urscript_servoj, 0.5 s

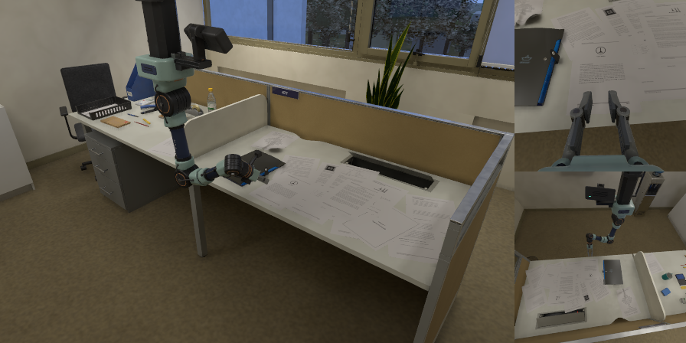R joints -7 -1 124 51 -105 122, 310 213 871, 3 77 -64, 100 -5 -1, 27. Torso joints 199. Base. Camera 1229 -857 1703, -58 65 -49, 75 66 -2
servoj([-0.1140, -0.0181, 2.1649, 0.8980, -1.8257, 2.1228])
rq_move(184)
set_torso([0.199])
set_base([0.000, 0.000, 0.0000])

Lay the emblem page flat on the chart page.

servoj([-0.1665, -0.0430, 2.0404, 0.8588, -1.6999, 2.0309])
